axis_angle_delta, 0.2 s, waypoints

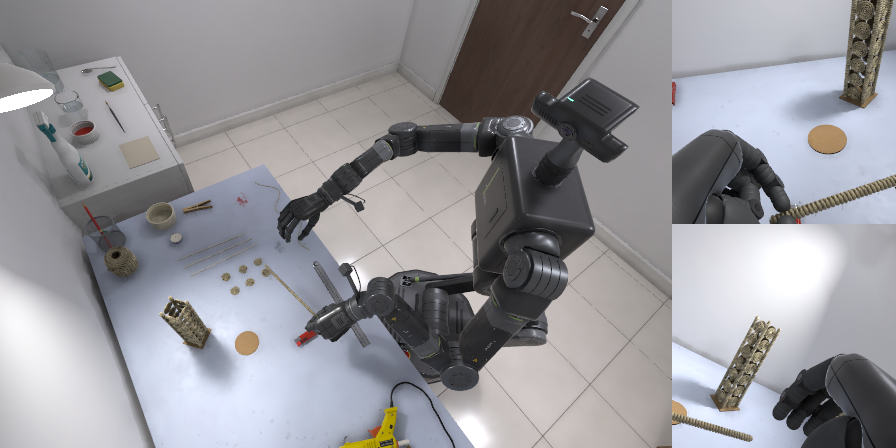R 584 134 214, 27 48 -83, 66 54 53, 34, tips 15 22 124, 21 71 125, 4 72 126, -12 72 122, -27 74 109. L 479 321 124, 42 -26 -87, -53 -85 0, 0, tips 18 -34 107, 19 -53 108, 6 -45 65, -10 -42 58, -22 -42 52. Camera 444 640 1064, 3 -56 -83, -98 -18 9

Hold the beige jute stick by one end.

right position: 1.0 1.8 -2.7; rotation: -0.89 -0.46 0.06 6.9; gripper: 3.3; thumb: 0.0 0.0 0.0; index: 0.0 0.0 0.0; middle: 0.0 0.0 0.0; ring: 0.0 0.0 0.0; little: 0.0 0.0 0.0
left position: 0.1 -1.4 0.8; rotation: -0.03 -0.04 -1.00 9.3; thumb: 0.1 -0.4 -0.2; index: 0.1 0.4 -0.2; middle: 0.0 0.0 0.0; ring: 0.0 0.0 0.0; little: 0.0 0.0 0.0
